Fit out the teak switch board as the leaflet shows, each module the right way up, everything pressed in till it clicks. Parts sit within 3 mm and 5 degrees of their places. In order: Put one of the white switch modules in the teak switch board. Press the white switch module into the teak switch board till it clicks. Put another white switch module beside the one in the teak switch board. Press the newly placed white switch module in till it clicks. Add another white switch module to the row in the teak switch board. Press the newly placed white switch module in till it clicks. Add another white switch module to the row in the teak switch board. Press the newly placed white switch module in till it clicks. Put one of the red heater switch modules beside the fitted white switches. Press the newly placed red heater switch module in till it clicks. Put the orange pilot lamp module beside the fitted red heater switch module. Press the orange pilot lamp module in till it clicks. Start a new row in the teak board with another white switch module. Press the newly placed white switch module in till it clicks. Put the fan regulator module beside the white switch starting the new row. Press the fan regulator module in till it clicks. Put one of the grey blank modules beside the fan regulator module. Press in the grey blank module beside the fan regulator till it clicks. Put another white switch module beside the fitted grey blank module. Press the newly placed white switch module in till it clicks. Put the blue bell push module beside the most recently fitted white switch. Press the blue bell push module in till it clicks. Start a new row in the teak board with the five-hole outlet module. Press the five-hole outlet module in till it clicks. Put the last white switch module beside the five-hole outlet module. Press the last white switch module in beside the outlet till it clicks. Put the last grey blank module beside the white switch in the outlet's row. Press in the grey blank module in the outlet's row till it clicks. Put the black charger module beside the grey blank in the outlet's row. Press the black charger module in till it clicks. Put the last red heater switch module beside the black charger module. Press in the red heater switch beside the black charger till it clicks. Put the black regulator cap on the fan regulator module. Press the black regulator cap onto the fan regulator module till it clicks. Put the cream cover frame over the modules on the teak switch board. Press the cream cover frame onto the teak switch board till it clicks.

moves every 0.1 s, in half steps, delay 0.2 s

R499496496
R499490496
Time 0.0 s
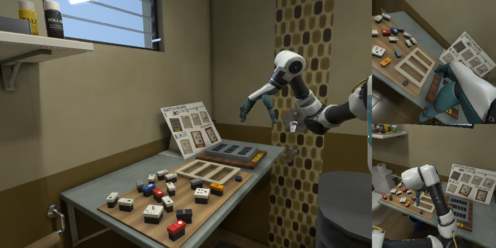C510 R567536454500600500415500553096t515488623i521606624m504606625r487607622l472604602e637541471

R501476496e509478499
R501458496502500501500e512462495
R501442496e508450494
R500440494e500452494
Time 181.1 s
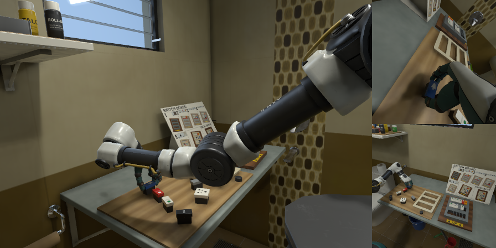C510 R464584431500600501566499575039t514520624i524574625m507574625r491541558l479541552e516541368

R498436508500468500500
R498464514500452500500
R494486517500442500500
R494492519500438500500
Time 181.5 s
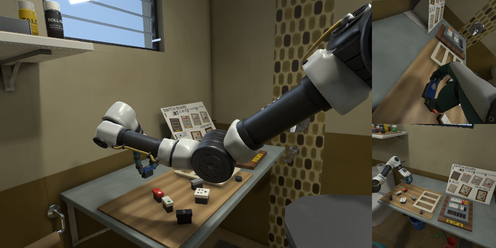C510 R464570433500600500551500586039t514520624i524574625m507574625r490542556l478542551e518542371

R494496519500436500500
R494496517502434501500
R492496518502436501500
R493496517500436500500
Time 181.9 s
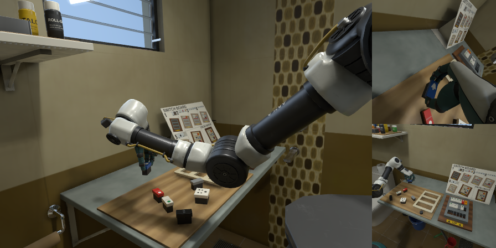C510 R462570437500600500509500600039t514520624i524574625m507574625r490542556l478542551e527547375

R492494518499436502500t503525493r500501500l500500499
R494496519499436502500
R494496519499436502500
R494496517499438502500
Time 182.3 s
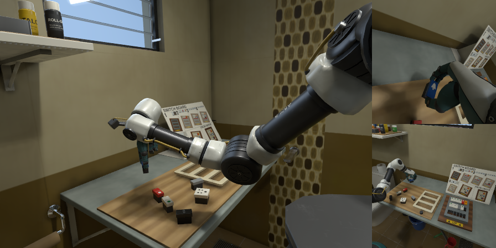C510 R460570442500600500465500594039t514520624i524574625m507574625r490542556l478542551e537547382

R494494517501438503500
R494496519501438503500
R494496519499436502500
R494496519500436500500
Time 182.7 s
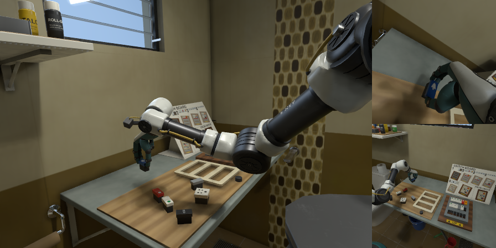C510 R458570445499600501429499570039t515520624i524574625m507574625r490543556l478541551e544543391

R494494519500436500500
R494494517499442502500
R496496513499454502500
R498496508499468502500
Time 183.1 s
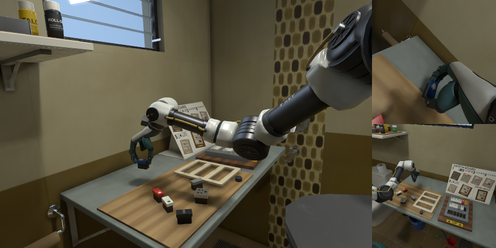C510 R457570449500600500408500538039t515520624i524574625m507574625r490543556l478541551e545538395

R499494502500484500500
R503494499
hold
hold
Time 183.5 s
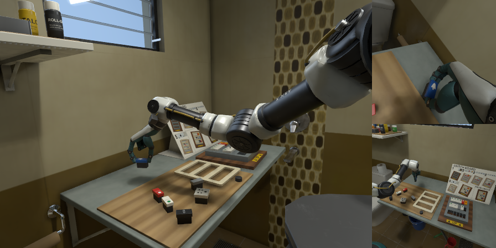C510 R456570451499600500402499520039t515520624i524574625m507574625r490543556l478541551e542533397

hold
B499498499
B498494495
B496488491
B495483487
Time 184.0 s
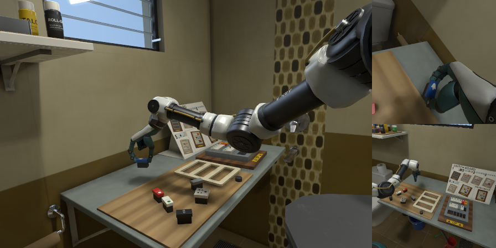C510 R457569451499600500402499520039t515520624i524574625m507574625r490543556l478541551e542533398

B493478484
B491473480
B489469478
Rt504525494i498486497 B488465475
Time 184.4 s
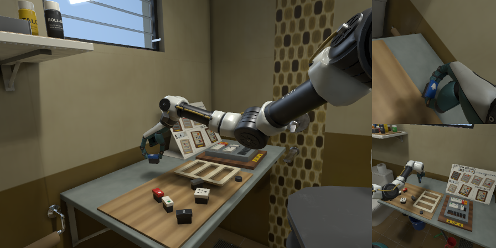C510 R468570464499600500403499524039t515520624i524574625m507574625r490543556l478541551e549533405

B487462472
B486460470
B486458469
B485457468
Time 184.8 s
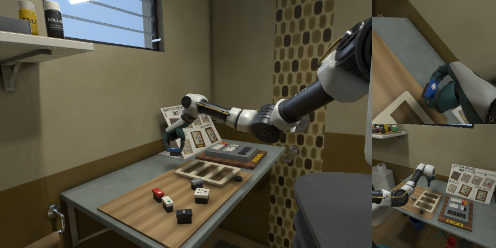C510 R492570487499600500406499533039t516519624i523574625m507574625r490543556l478541551e570533423

B485457468
Rt501525493 B485457468
B486459470
B486461471
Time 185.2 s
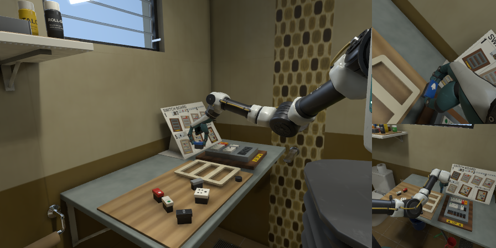C510 R517570508499600500409499540039t516519624i523574625m507573625r490543556l478541551e587533435

B487463473
B488466475
B490470477
Rt500525494 B492474481
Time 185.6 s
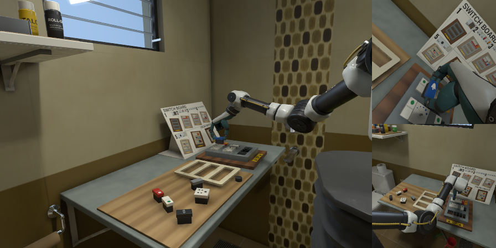C510 R544570526499600500412499548039t516519624i523574625m507574625r490543556l478541551e608533448

B493478484
B494484488
B496490492
B499495496
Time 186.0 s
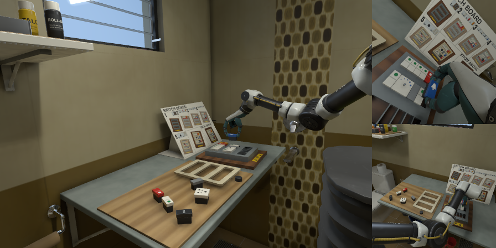C510 R563570537499600500415499553039t514519624i523573625m507574625r490543556l478541551e623533456

hold
hold
hold
hold
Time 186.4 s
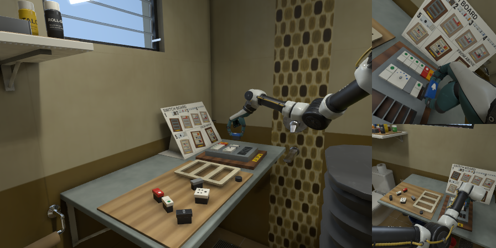C510 R566569538499600500416499554039t514519624i523573625m507574625r490543556l478541551e627533458

hold
hold
Rt503526494i499487497
hold
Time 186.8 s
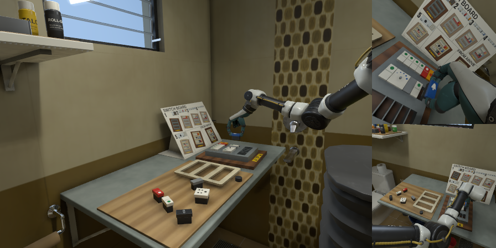C510 R566570539499600500416499554039t514519624i523573625m507574625r490543556l478541551e627533458

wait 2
R501516498
R499534502
R500542500
R498528499
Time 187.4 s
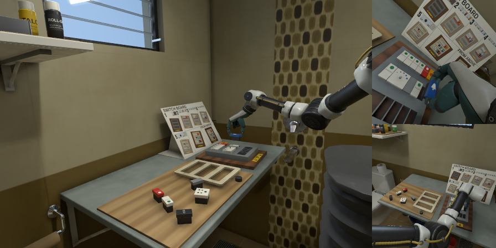C510 R566572539499600500416499554039t514519624i523573625m507574625r490543556l478541551e626533458

R501514496
hold
hold
hold
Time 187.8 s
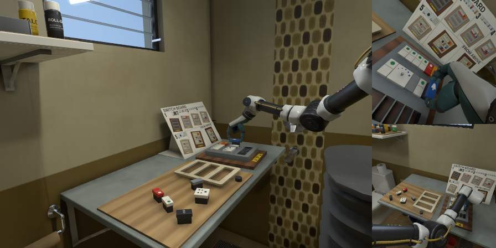C510 R566578539499600500416499554039t514519624i523573625m507574625r490543556l478541551e624535457

hold
R501502496
R501510496
R501516496
R499516497
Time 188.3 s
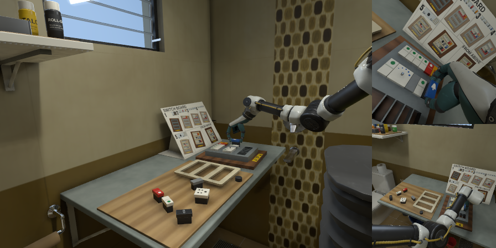C510 R566578539499600500416499554039t514519624i523573625m507574625r490543556l478541551e624535457

R501512498
R501504496
hold
hold
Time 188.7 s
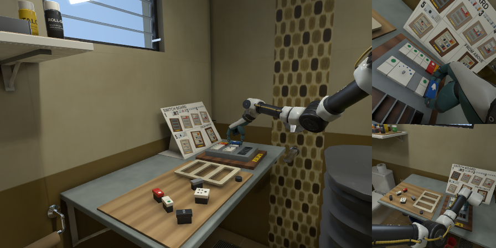C510 R566581539499600500416499554039t515519625i523573625m507573625r490543556l478541551e623535456

R501498496t502520496i499491498m500491498
R501496496t501507499i500497499m500497499
Rt500499500i500501500m500501500
R501492496t500497500i500503500m500503500
R501476496t500495500i500505500m500505500
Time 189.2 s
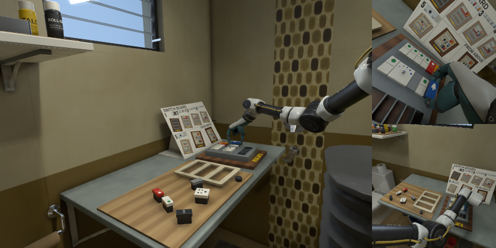C510 R566581539499600500416499554040t515518625i523574625m507574625r490543556l478541551e624535456

R506462496t500491500i500510500m500510500r500499502l500499503
R529464488t500494500i500507500m500507500r500498506
R550480481i500503500r500500505l501498506
R550494481r500499503l501499503
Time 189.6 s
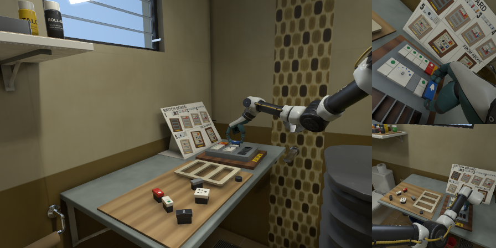C510 R566577539499600500416499554056t515511625i524582625m507582625r490542558l478541552e628535457

R534500486498500499500t500501500r500500502
R514510490r500500502l500500502
R504516495r500500502
R499522496r500500502
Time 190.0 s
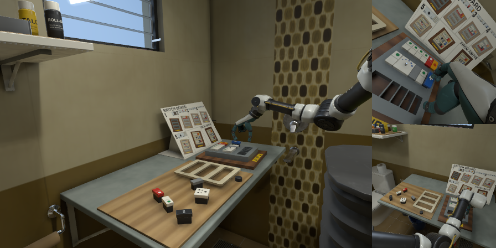C510 R575576536500600500416500554058t515510625i524583625m507584625r490541562l478539556e638535457

R501528496r500500502l501500502
R501530496
R502530494i500498501r500499501
R504536495
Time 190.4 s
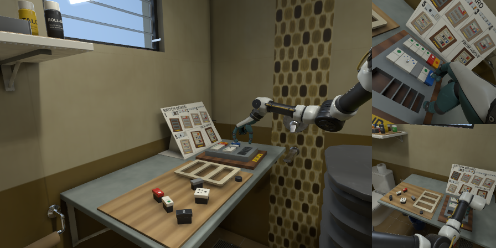C510 R575579536499600500416499554059t515510625i523585625m507584625r490541565l478539558e638535456

R504538495
R501530496i501498501
R502530494
hold
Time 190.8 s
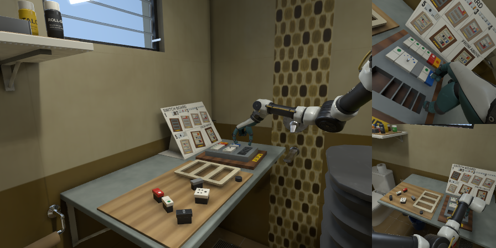C510 R574581536496600501416496554058t515510625i523583625m507584625r490540566l479539559e638536456

hold
Ri500500501
R502518492
R502498492i500501501
R501468490497498491500
R498434487498494493500
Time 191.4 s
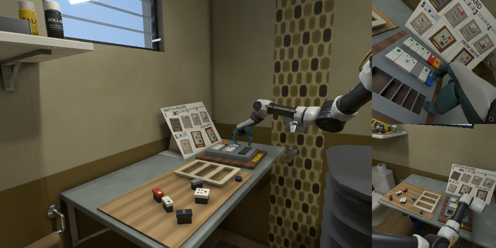C510 R575581536496600501416496554058t515510625i523583626m507584625r490540566l479539559e638536456

R495422469501480496500
R489448442501462498500i500500499
R485478422498446499500
R483492417498440499500
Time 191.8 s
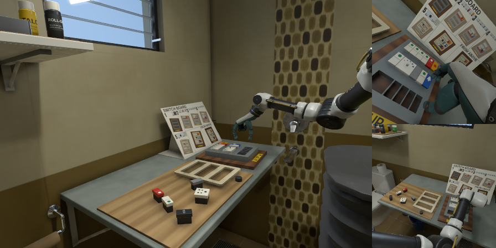C510 R574571533500600500411500546058t515510625i524583626m507584625r490540566l479539559e644532458

R483496417500438500500
R482498414500438500500
R482496412497438501500
R482498412497438501500
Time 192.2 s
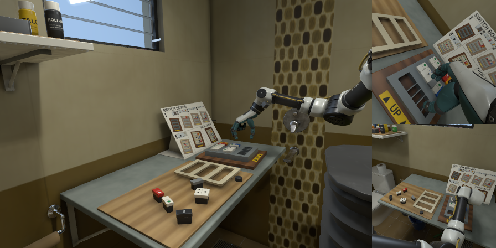C510 R571570517500600501400500507058t515510625i524583625m507584625r490540566l479539559e648530458

R480498412498436499500
R480496414500436500500
R480496414500438500500
R483498417497440501500
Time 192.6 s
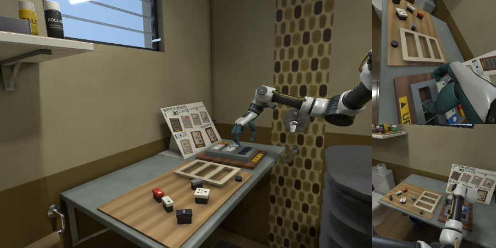C510 R567569500500600500406500465058t515510625i524583625m507584625r490540566l479539559e645533457

R482498425497446501500
R487496441498458499500
R491496461500472500500
hold
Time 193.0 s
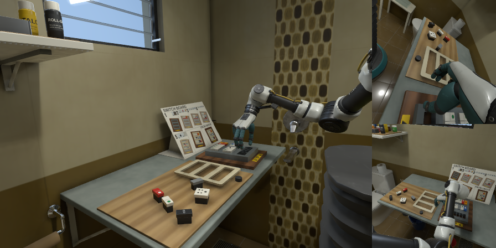C510 R564570486500600500424500435058t515510625i524583625m507584625r490540566l479539559e640537455

hold
hold
hold
R499496496
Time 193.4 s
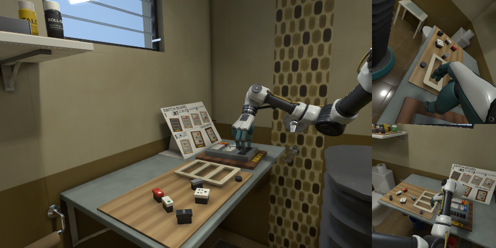C510 R563569481500600500433500426058t515510625i524583625m507584625r490540566l479539559e637539454

R499498496
hold
hold
hold
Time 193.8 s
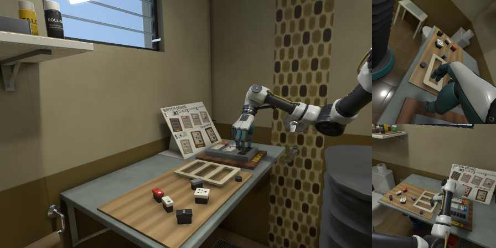C510 R563570481500600500433500426058t515510625i524583625m507584625r490540566l479539559e637539454

B500500501
B499503508
B496507521
B493512536
B491516550
B489520561
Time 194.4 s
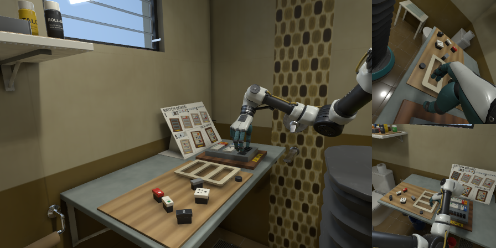C510 R559570479500600499435499424058t515510625i524583625m507584625r490540566l479539559e634539453

R499496496 B488522569
B487524573
B486524573
B487522570
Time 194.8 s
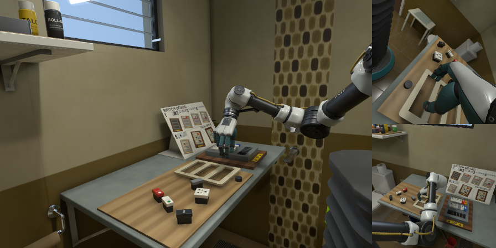C510 R538570458500600500449500414058t515510625i524583625m507584625r490540566l479539559e616539446

B488520564
B490517554
B493514542
B496509527
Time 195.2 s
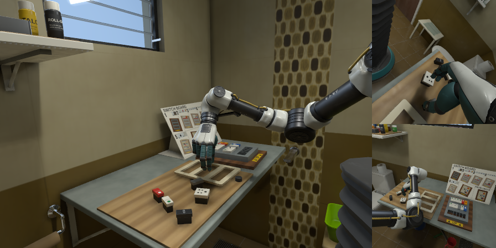C510 R517569430500600500467500405058t515510625i524583625m507584625r490540566l479539559e596539434

hold
hold
hold
R504518501 B500500501
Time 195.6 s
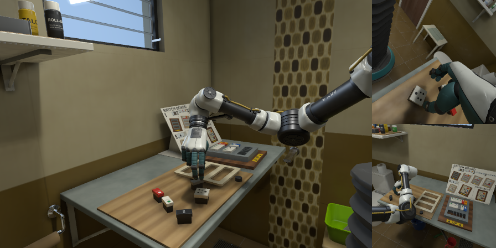C510 R510570417500600500476500403058t515510625i524583625m507584625r490540566l479539559e588539428

R506538500500502500500
R506550500
R503546503
R503542503
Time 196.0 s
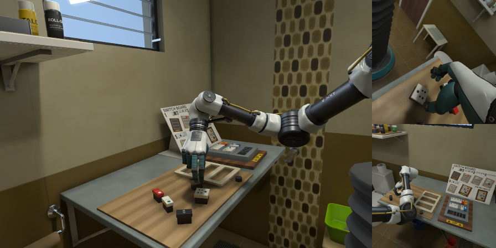C510 R510574418500600499476499403058t515510625i524583625m507584625r490540566l479539559e589541427

R502538501500502500500
R503530499
R501522498
R501518496
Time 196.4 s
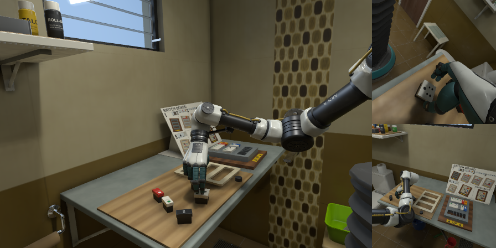C510 R510583418500600499475499403058t515510625i524583625m507584625r490540566l479539559e589544424

R501514496
R503508499
hold
hold
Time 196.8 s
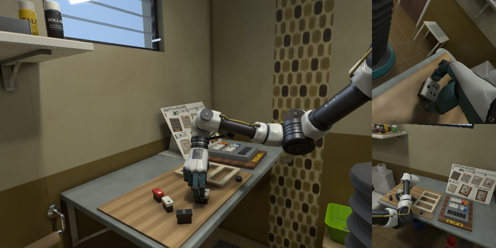C510 R510588418500600499474499403058t515510625i524583625m507584625r490540566l479539559e589546422

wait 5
Rt500511500i500488500m500488500
hold
Rt500511500i500489500m500489500
Rt501503499i500500499m499500499
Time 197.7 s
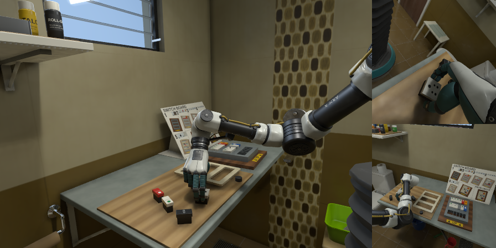C510 R510588418500600499474499403046t515516625i524577625m507577625r490540566l479539559e589546422

Rt502513497i499497499m499497498r500500498l500500498
Rt502522495i499492498m499493497r500500497
Rt502522495i499489498m500490497r500500497l501500497
Rt501523495i499486498m500487497r500500497
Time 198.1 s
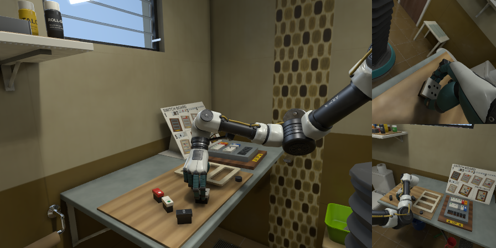C510 R510588418500600499474499403042t515518624i524576625m506576625r490540565l479539558e589546422

Rr500500497l501501498
Rr500500497l500500498
Rt502524494r500500497l500500498
hold
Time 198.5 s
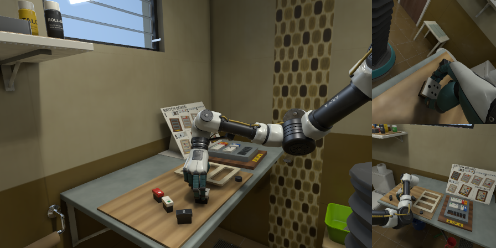C510 R510588418500600499474499403041t515518624i524574625m507574625r490540561l479540555e589546422

R501482498r500501497l500501498
R503460499
R502432501
R502410501500502500500r499501499l500501499
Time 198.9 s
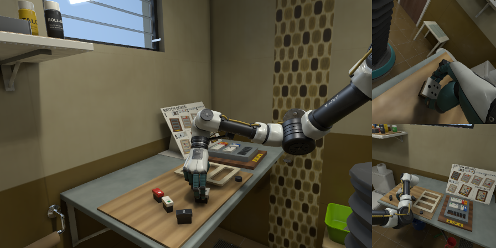C510 R510587418500600499474499403040t515519624i524574625m507574625r490540558l479540553e589545423

R503414511503514497500
R505442525506536489500
R507474538507552483500t501524494r500502499l500501499
R506490546508560482500
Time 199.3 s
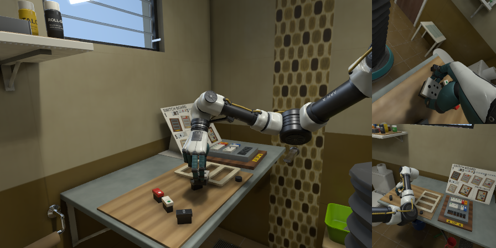C510 R510571420501600501468501405040t515519624i524574625m507575625r490541557l478541552e590539429

R505496548508560482500
R504496547508562482500
R504496547510562482500
R505496548509562484500
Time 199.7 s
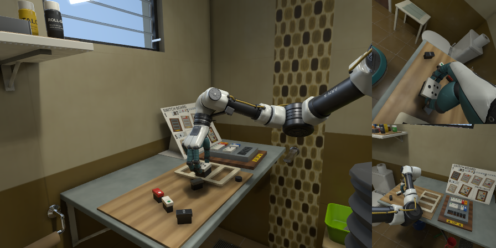C510 R512570430515599503434512426040t514519624i524574625m507575625r490543556l478542551e595534434

R508498547509562486500
R508498547510564489500
R507496544509564490500
R507496544509564490500
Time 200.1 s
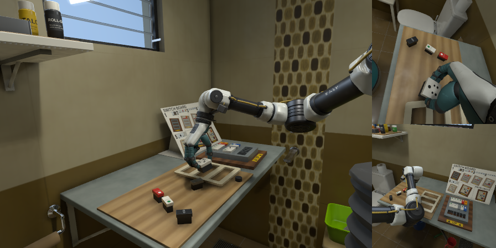C510 R513570439527596499411524461040t514519624i524574625m507575625r490543556l478542551e598531436

R507496544509564490500
R507498544511564491500
R507496544511562493500
R509496545510564495500
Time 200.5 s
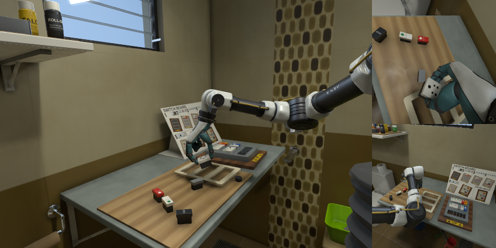C510 R515570450531595491406532511040t514519624i524574625m507575625r490543556l478542551e600530438

R511496545511564497500
R511498545513562498500
R511496545515562499500t503524494
R509496545515564501500
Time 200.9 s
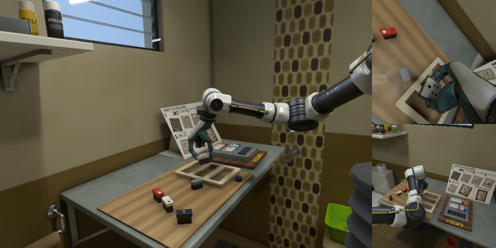C510 R516570459528595485421532552040t514519624i524574625m507575625r490543556l478542551e600531437

R511496545514564502500
R510496547514562502500
R512496548516562503500
R514496547518562504500
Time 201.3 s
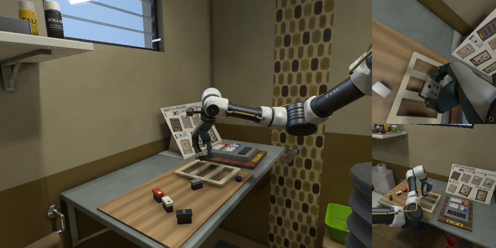C510 R517570469520597483451525584040t515519624i524574626m507575625r490543556l478542551e597534434

R516496547519562506500
R516496547520562509500
R516496547520560509500
R515496545520560509500
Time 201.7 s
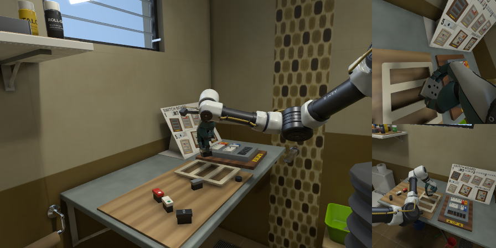C510 R519570478510599487485514598040t515519624i524574626m507575625r490543556l478542551e593537431

R512496542518554508500
R511498531515542505500
R508496520511528504500
hold
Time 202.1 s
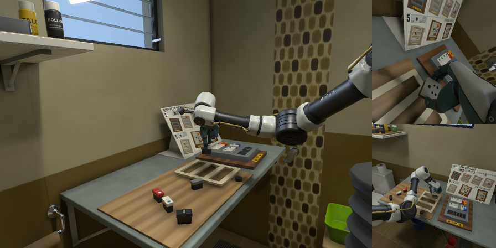C510 R521570488501600498527501596040t515519624i524574626m507575625r490543556l478542551e585539427

hold
hold
hold
hold
B500500495
